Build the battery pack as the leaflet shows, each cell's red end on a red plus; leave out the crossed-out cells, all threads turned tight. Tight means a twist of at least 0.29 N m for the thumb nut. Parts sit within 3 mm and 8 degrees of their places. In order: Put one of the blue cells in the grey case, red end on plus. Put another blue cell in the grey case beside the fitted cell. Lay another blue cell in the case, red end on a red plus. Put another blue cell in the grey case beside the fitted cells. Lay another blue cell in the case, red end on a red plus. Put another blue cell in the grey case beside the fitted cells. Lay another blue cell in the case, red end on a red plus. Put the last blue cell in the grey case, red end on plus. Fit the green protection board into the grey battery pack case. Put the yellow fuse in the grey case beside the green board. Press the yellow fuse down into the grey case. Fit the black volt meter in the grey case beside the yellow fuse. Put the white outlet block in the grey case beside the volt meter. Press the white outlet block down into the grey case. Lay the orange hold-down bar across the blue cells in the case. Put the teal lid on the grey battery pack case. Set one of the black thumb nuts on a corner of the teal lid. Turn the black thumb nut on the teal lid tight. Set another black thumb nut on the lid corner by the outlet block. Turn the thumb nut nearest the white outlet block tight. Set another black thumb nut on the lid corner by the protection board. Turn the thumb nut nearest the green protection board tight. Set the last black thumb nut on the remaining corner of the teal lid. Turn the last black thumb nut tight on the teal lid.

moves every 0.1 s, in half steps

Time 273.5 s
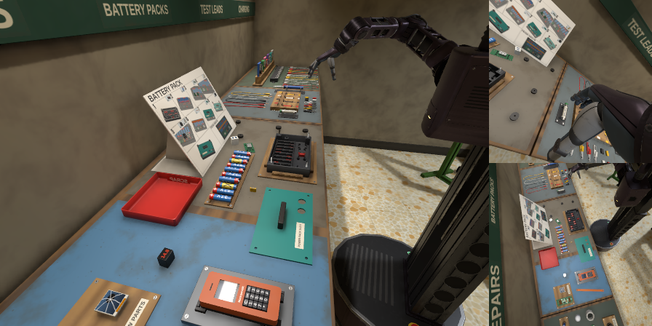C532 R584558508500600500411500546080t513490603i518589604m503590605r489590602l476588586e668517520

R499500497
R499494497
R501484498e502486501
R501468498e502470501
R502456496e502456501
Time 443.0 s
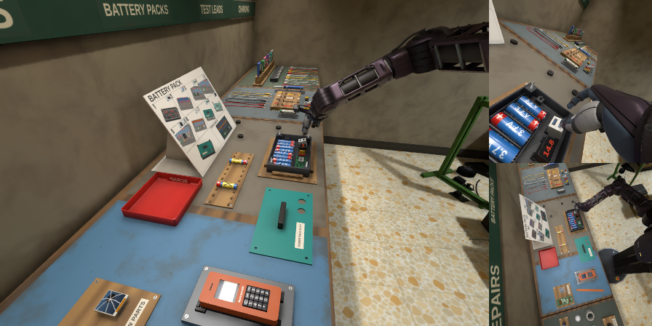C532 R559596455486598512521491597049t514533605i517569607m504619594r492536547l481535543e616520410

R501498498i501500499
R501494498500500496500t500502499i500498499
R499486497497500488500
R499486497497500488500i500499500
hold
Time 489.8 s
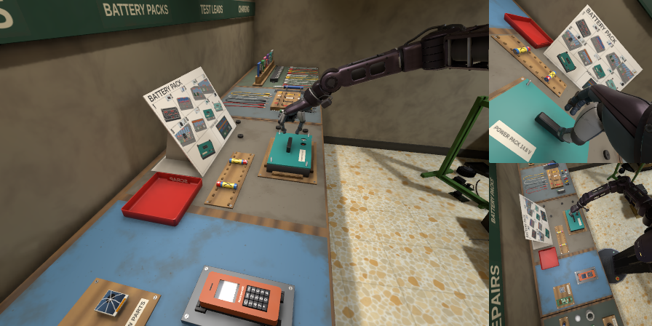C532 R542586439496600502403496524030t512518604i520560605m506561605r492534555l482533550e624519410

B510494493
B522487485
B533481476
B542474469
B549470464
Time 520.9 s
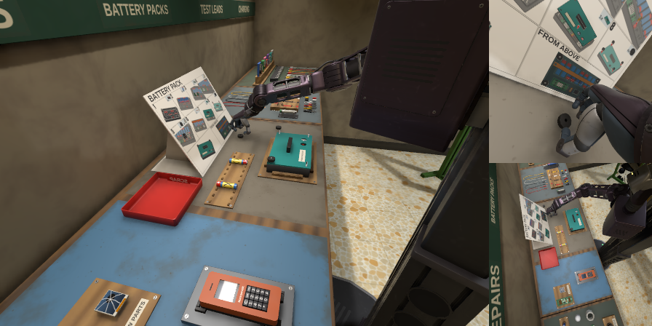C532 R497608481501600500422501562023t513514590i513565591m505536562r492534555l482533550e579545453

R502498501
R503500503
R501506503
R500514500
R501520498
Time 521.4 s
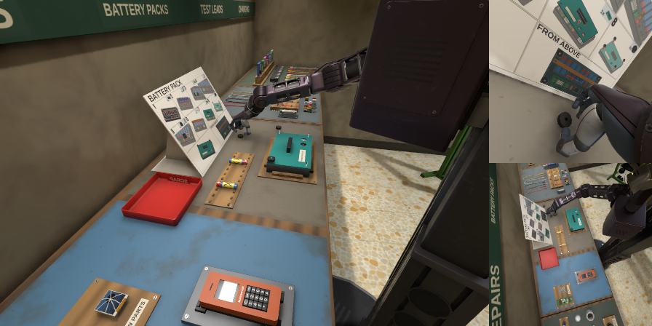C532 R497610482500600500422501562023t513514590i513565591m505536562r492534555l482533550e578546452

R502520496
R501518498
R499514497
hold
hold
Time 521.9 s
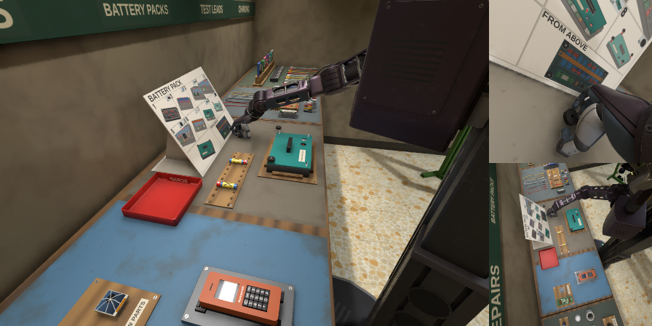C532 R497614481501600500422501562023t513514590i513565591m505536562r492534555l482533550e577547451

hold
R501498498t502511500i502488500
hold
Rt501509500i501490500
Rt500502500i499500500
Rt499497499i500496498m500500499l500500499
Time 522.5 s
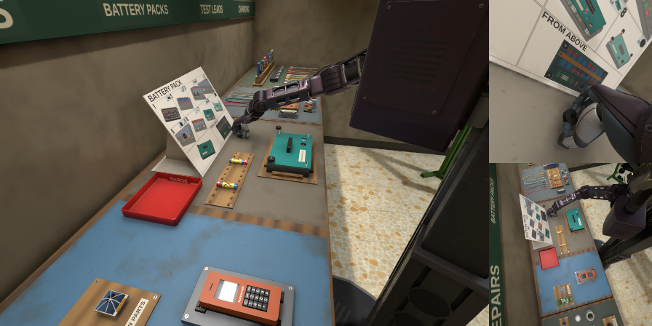C532 R498614481500600500422501562011t514522591i514556592m505536562r492534555l482533550e577547451

Rt500501498i502492496m500500497r500500497l500500498
Rt500505497i502490495
Rt501507497i501493497m500500497l501500498
R500482496502496501500t501510497i501490497m500500497r500500498l501500498
R502452496501490503500t501509497r500500498e518472523
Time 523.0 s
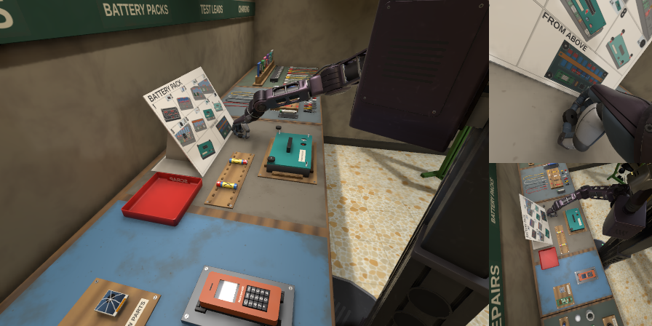C532 R497613481500600500421500562010t514522590i515554591m505536558r492534552l483533547e578547451

R511420496500478500500i502489496m500500497r500500498l500500498
R526402492500466500500r500500498l500500498
R551408483500460500500
R584438474498456499500i502488494m500501498r499500498l500501498
R608468465498454499500
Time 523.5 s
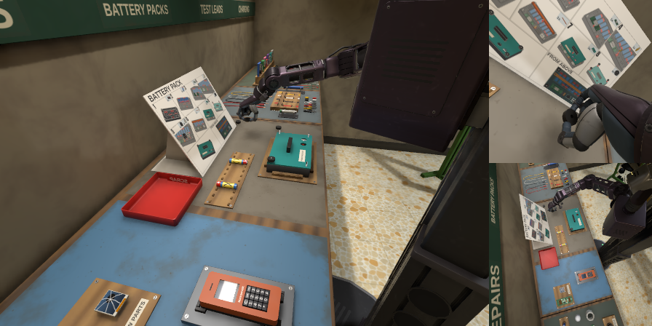C532 R507593479500600500407500537010t515522591i515554592m505537555r492534549l482533544e594535460

R617488462498454499500
R618498461500456500500m500501499r500501499l500501499
R620500461500456500500
R620500461498456499500
R617500462498456499500
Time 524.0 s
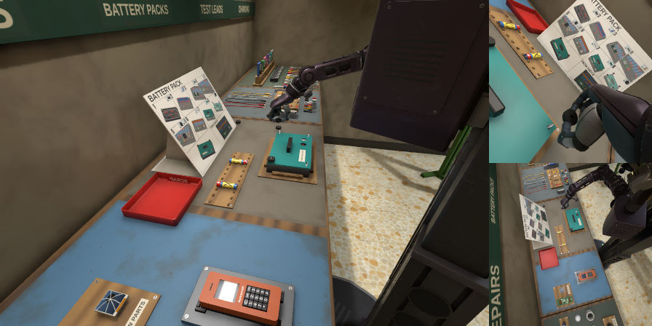C532 R538592469500600501400500498011t515522591i515554592m505538553r492535548l482534543e623527459

R613500463498456499500
R602500467498460499500t499508496r500501499l500501500
R585506472498468499500
R564516480500476500500
R539518487500484500500
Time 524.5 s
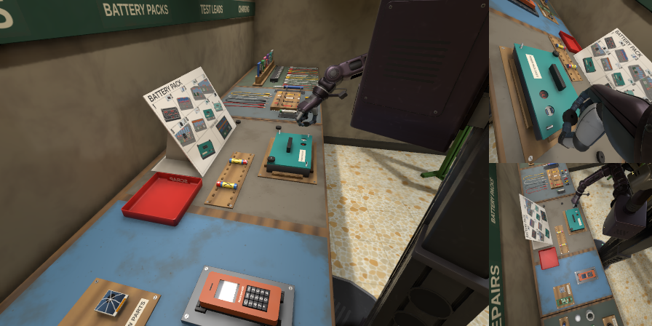C532 R562593462499600500406499467011t514523591i515554592m505538553r492536547l482535543e639520453

R516510494
R503502497498498499500
hold
R498500499
hold
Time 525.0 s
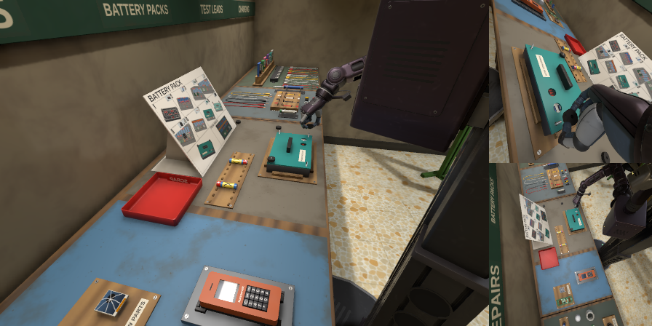C532 R564595461499600499407499464011t514523591i515554592m505538553r492536547l482535543e640520452

R498504499
R499514497
R499520497
R499518497
R499514497
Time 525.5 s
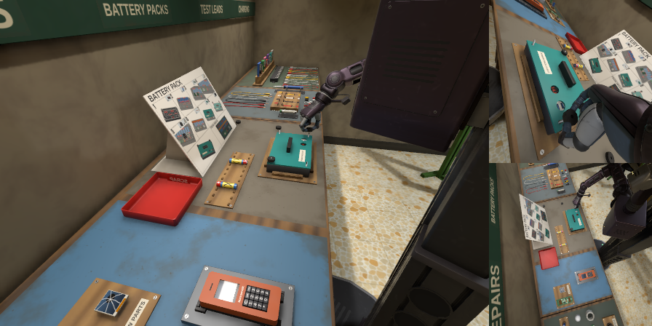C532 R564598461499600499407499464011t514523591i515554592m505538553r492536547l482535543e639521453

R499512497
R499510497
R498508499
R498504499
hold
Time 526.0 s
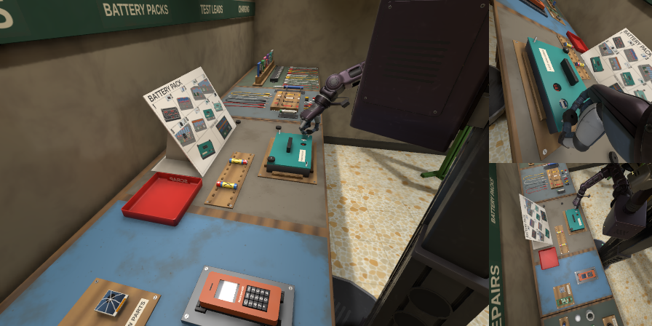C532 R564601461499600499407499464011t514523591i515554592m505538553r492536547l482535543e638523453

R499500497
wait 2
R498502499t500504498i501494497
R498506499t499500500i500499500
R499506497t500498500i500502500
R500506496501500498500t499495500i499503500
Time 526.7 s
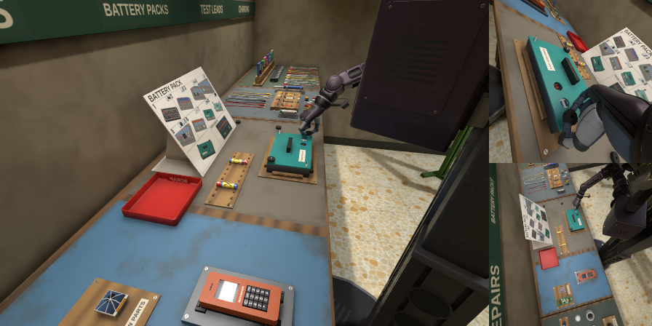C532 R564602461499600499407499464013t514521591i514556593m505538553r492536547l482535543e638523453

R506506487t499495500i499504500
R512506479501502498500i500503500
R519504476t500501500i500503499m500499504r500498502l500500502
R520502480500502500500m500498506r500498505l500498504
R508500512m500499506r500499505l501497504
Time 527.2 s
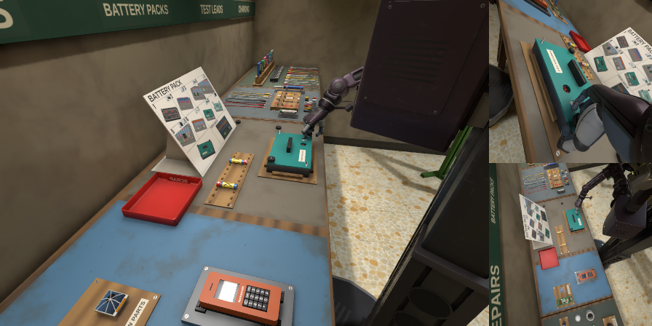C532 R568603457500600500406500465018t513518591i514560592m505537556r492534549l482535545e640522452

R495500546t501500500m500500505r500500503l501498504
R491500568r500500502l500500502
R492498573i499498500m500500502r500500502l500500502e477508512
R475500531i500493499
R453498477r500500502
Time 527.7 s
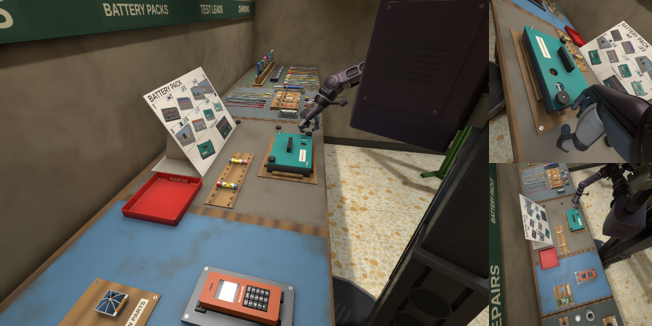C532 R565603470500600499406500465018t514518591i514561592m505536562r492534554l482533549e636524454

R462498442i500499500l500500501
R489498432m500500501
R504498432
R508500429t505502499
R522500455t510505498
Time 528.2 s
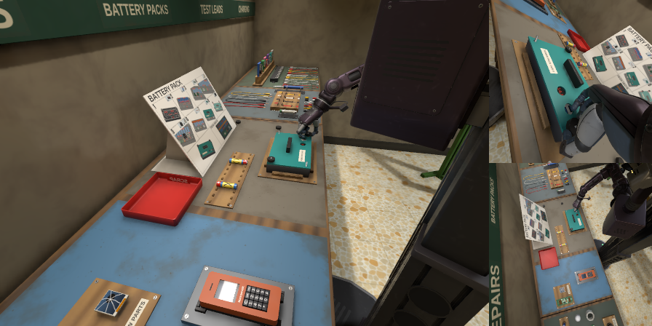C532 R563603455500600499406500465019t512516592i514560592m505536563r492534555l482533550e637523453

R541498507
R534500548t500501500
R511502564
R494500572500500500500t499499500
R492498573
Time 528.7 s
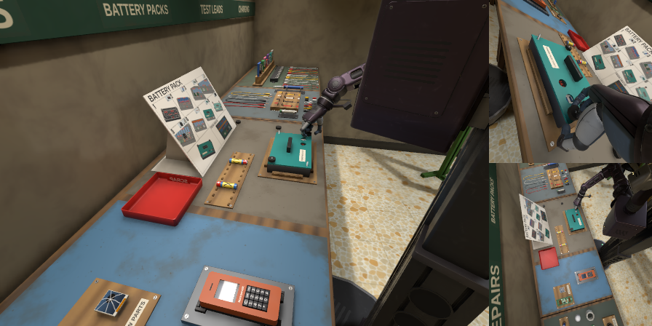C532 R567603464500600500406500465020t514519591i514567593m505536563r492534555l482533550e638523453

R475502532i500493498
R452500479
R462498442
R489496432
R503498429i500501500
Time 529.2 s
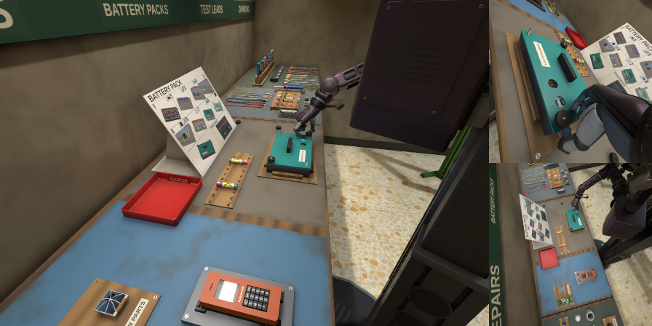C532 R561603462500600501406501465020t510516591i514560591m505536563r492534555l482533550e635524454

R507500431
R522498460t508506498
R542498510t503503499
R534500548t500501500
R511502564e490496507
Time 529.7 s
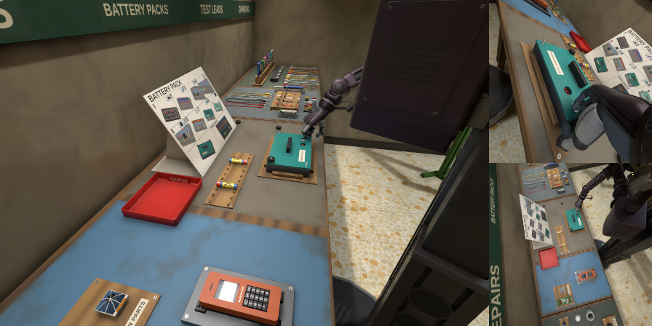C532 R568603458500600500406500465017t515519590i514561591m505536563r492534555l482533550e640521452

R497502571e480506511
R492498573i499498500
R473502532i500492499
R451500478i500497500
R462498442i500499500
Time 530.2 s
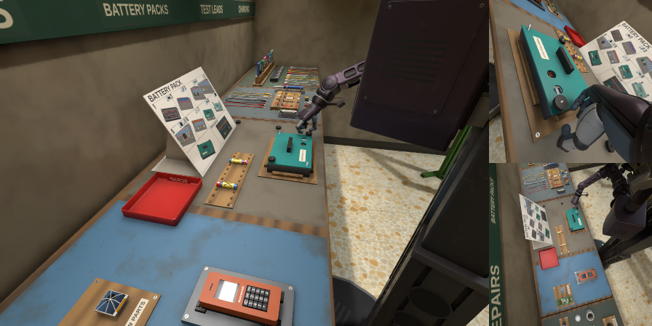C532 R563603467500600500406500465017t514519590i514560591m505536563r492534555l482533550e634524455

R489496432
R505498430
R508500429
R523500453t512504498
R540498504t507504498
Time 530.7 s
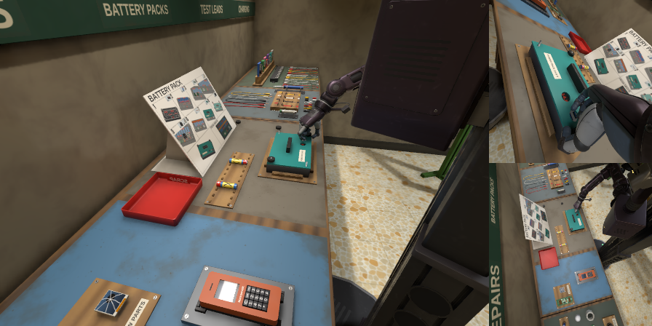C532 R564603453500600500406500465017t513518591i514560591m505536563r492534555l482533550e638522453

R534500548t501501499
R510502566t499500500
R494500572
R492498573
R475502532i500493499
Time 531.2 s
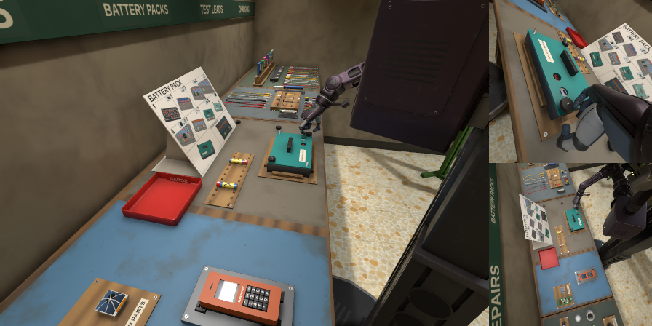C532 R567603468500600500406500465017t514519590i514562592m505536563r492534555l482533550e637523453

R452500479
R462498442i500499500e490494507
R490496430i500501500e510486498
R503498429i500501500
R506500428
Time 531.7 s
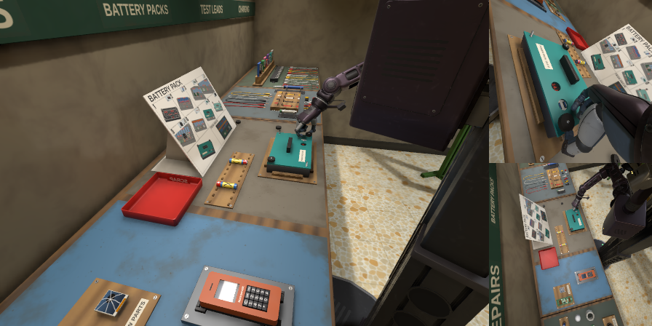C532 R562603460500600501406501466020t505515592i514560592m505536563r492534555l482533550e636522454

R522498455t510504499
R541498507t504503499
R534500546t501501500
R511502564t499500500
R496500573
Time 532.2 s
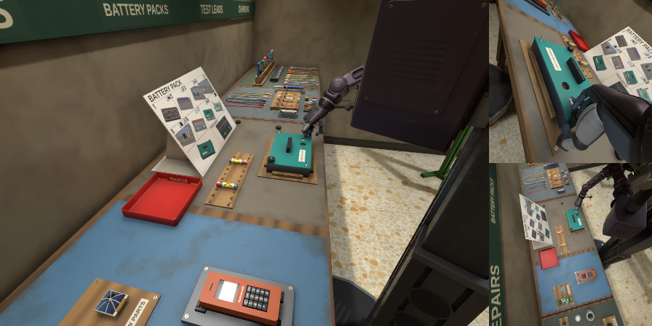C532 R568603460500600499406500465017t515519591i514562592m505536563r492534555l482533550e639521453

R496498577
R502502554i500492499
hold
Ri500499500
Ri500501500
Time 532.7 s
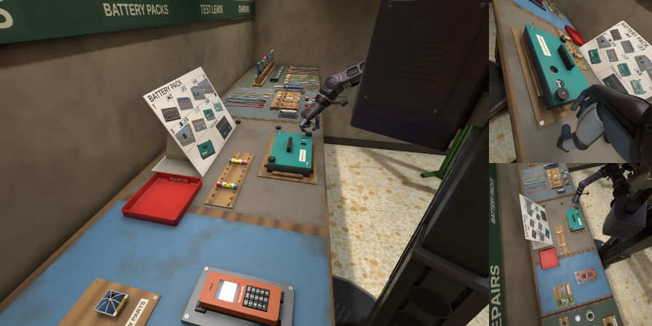C532 R568603471500600500406500465016t514519591i514559592m505536563r492534555l482533550e636523454

hold
hold
R499500502
hold
R498500499
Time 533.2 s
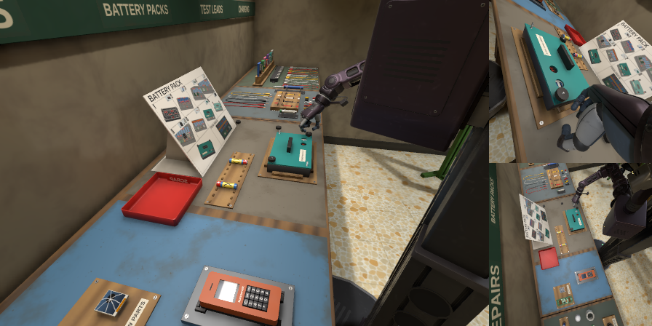C532 R568603471500600500406500465017t514519591i514560592m505536563r492534555l482533550e636523454

hold
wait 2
R470498478
R448498455
R461498439
R491498432
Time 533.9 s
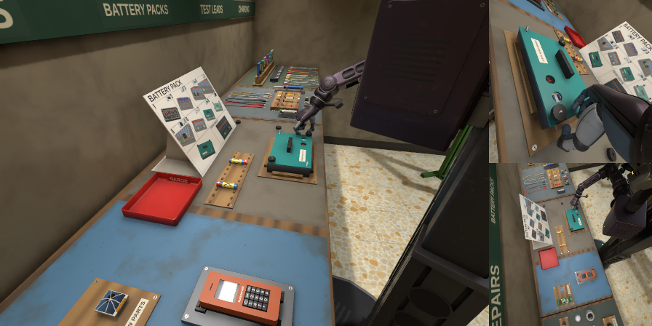C532 R561603464500600500406500465017t514519591i514560592m505536563r492534555l482533550e634524455

R504498432
R508500429
R526500452t512503499
R537498495t512505497
R533500543t503501499
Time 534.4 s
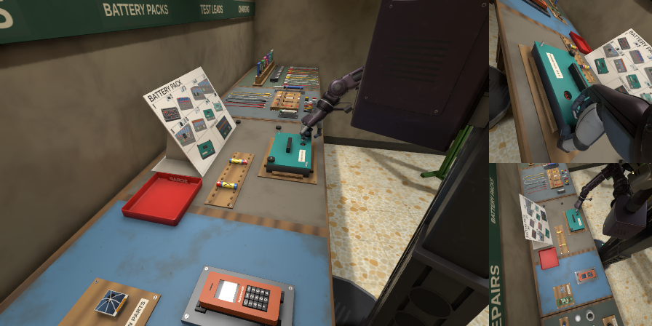C532 R566603455500600500406500465017t515519591i514560592m505536563r492534555l482533550e639521452

R510502566t499500500
R497502575
R492498573
R474502530i499492498e475506513
R451500478i500497499
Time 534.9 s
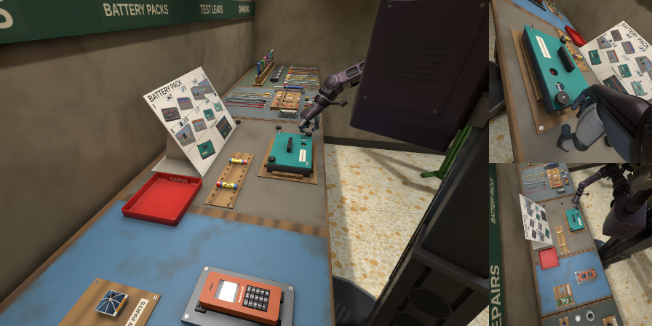C532 R565603469500600500406500465017t514519591i514561592m505536563r492534555l482533550e635523454

R462498444i500499500
R489498432i500501500
R505498430
R508500429
R526498452t512503498
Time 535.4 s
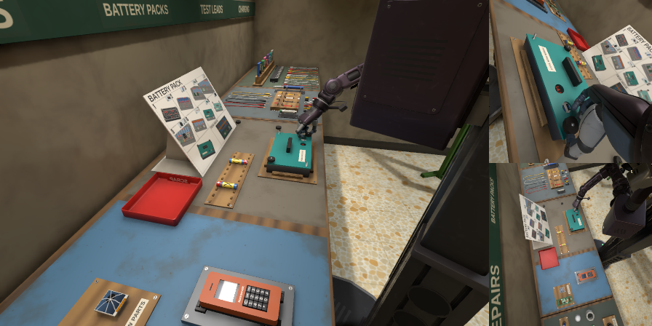C532 R563603457501600500406500465021t507514593i514560591m505536563r492534555l482533550e637522454

R538496497t511505497
R533500543t503502499
R510502566t499500500
R495502575
R492498573502502501500
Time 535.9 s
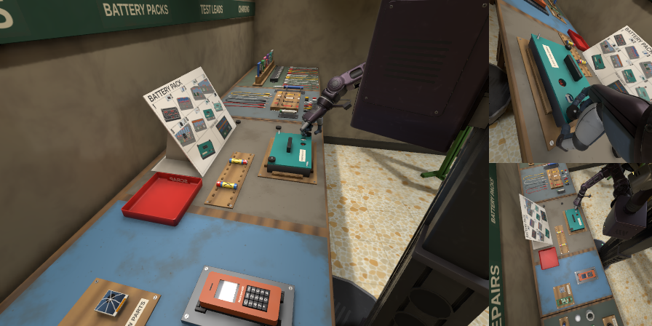C532 R567603464500600500406500465020t515519590i514566592m505536563r492534555l482533550e637522453

R474500530i499493499
R451500476i500498500
R462498442
R489498432
R504498432
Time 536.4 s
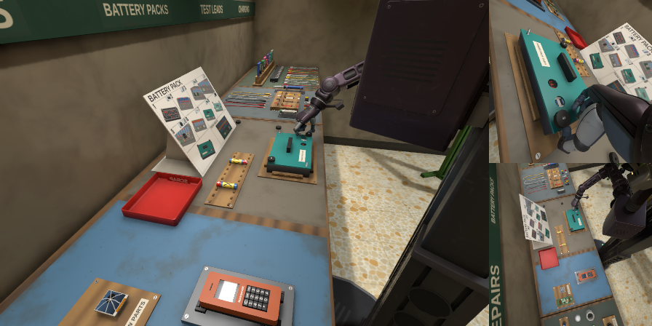C532 R561603462500600501406500466018t510517591i514560591m505536563r492534555l482533550e635523455

R508500429
R523498453t511504499
R540498504t506504498
R534500548t501501500
R510502566
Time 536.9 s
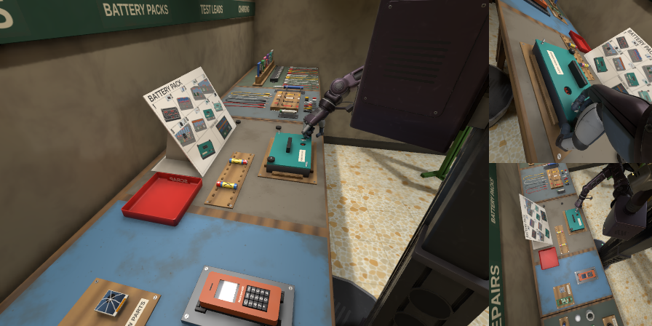C532 R567603456500600500406500466017t515519590i514560591m505536563r492534555l482533550e640520452

R497500571e476504514
R494500574t499500500e474504515
R473502532i500493499e472510514
R453500477
R462496442
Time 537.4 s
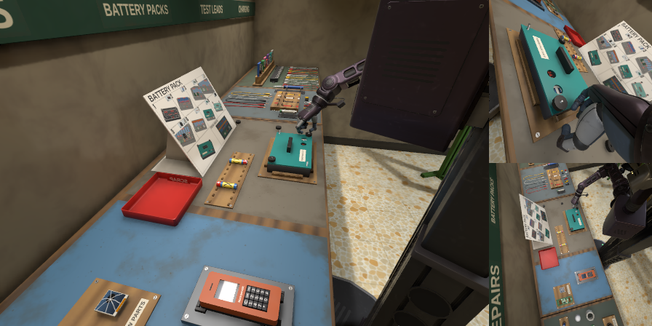C532 R564604469500600499406500466017t514519590i514560592m505536563r492534555l482533550e633523456

R489496432
R502498431i500501500
R508500429t506503500
R520502454t512505499
R528500506t509506497
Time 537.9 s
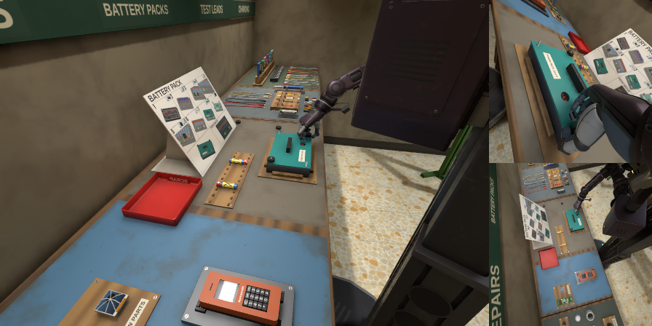C532 R563603454500600500406500465018t513518591i514561592m505536563r492534555l482533550e637521454

R514500563t502501499
R483500587t499500500
R467500560
R470500509
R487498466
